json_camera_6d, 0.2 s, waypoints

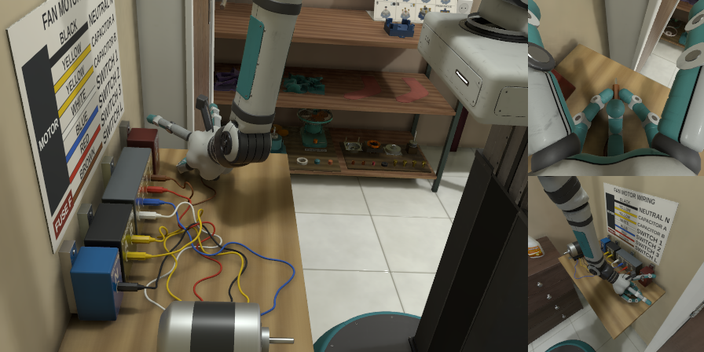R -151 -37 1059, -48 8 87, 69 64 33, 85, tips 0 -119 127, 112 -36 129, 8 9 145, 12 -17 92, -11 -5 145. Base. Camera 556, 7 -84 -53
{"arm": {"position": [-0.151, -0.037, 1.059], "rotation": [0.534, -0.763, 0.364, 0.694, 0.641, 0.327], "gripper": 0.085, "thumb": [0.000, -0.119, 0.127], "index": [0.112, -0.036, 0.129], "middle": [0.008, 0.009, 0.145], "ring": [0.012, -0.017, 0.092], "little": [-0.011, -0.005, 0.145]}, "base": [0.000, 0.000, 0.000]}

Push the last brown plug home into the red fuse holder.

{"arm": {"position": [-0.148, -0.048, 1.051], "rotation": [0.534, -0.764, 0.362, 0.694, 0.640, 0.329], "gripper": 0.071, "thumb": [0.000, -0.119, 0.127], "index": [0.112, -0.036, 0.129], "middle": [0.000, 0.003, 0.139], "ring": [0.012, -0.017, 0.093], "little": [-0.003, 0.002, 0.140]}, "base": [0.000, 0.000, 0.000]}
